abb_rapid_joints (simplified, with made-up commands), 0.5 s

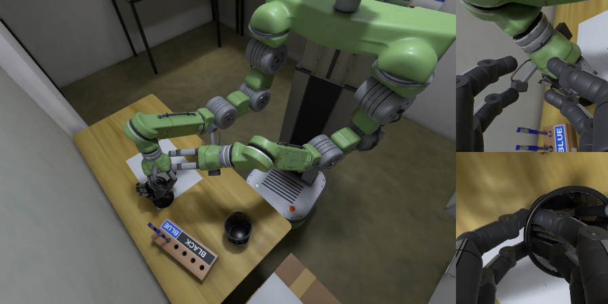R joints 12 17 67 37 76 -150 94, 610 -251 93, 15 19 -97, 79 -61 0, 0, tips 19 -8 147, 18 8 147, -18 8 146, -18 -7 146. L joints -25 -7 83 55 61 -82 30, 563 -183 267, 44 -83 -34, -65 -4 -76, 27, tips 19 21 146, 18 -22 147, -18 -22 147, -18 21 146. Torso joints 522. Base. Camera 732 172 805, -43 -39 -82, -63 78 -4
T_ROB_R: MoveAbsJ [11.6,16.9,66.9,36.7,75.8,-150.2,94.1], v10, fine, tool0;
T_ROB_R: g_MoveTo 0.0;
T_ROB_R: Set_thumb [18.7,-7.5,146.7];
T_ROB_R: Set_index [18.4,8.4,146.6];
T_ROB_R: Set_middle [-18.4,7.8,146.5];
T_ROB_R: Set_ring [-18.4,-7.5,146.1];
T_ROB_L: MoveAbsJ [-24.9,-7.5,83.1,54.6,60.7,-81.6,29.9], v10, fine, tool0;
T_ROB_L: g_MoveTo 27.5;
T_ROB_L: Set_thumb [18.6,21.4,146.4];
T_ROB_L: Set_index [18.4,-22.1,146.7];
T_ROB_L: Set_middle [-18.4,-21.6,146.7];
T_ROB_L: Set_ring [-18.4,21.4,146.3];
Set_torso [521.7];
Set_base [0.0,0.0,0.0];

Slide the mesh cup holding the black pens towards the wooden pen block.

T_ROB_R: MoveAbsJ [11.6,16.4,68.3,35.2,74.6,-148.8,92.9], v20, fine, tool0;
T_ROB_R: g_MoveTo 11.8;
T_ROB_R: Set_thumb [18.7,-15.4,146.2];
T_ROB_R: Set_index [18.4,16.2,146.9];
T_ROB_R: Set_middle [-18.4,15.8,146.8];
T_ROB_R: Set_ring [-18.4,-14.2,146.4];
T_ROB_L: g_MoveTo 27.4;
T_ROB_L: Set_thumb [18.6,21.2,146.8];
T_ROB_L: Set_index [18.4,-22.1,146.6];
T_ROB_L: Set_middle [-18.4,-22.0,146.8];
T_ROB_L: Set_ring [-18.4,21.7,146.4];
Set_base [0.0,0.1,0.0];
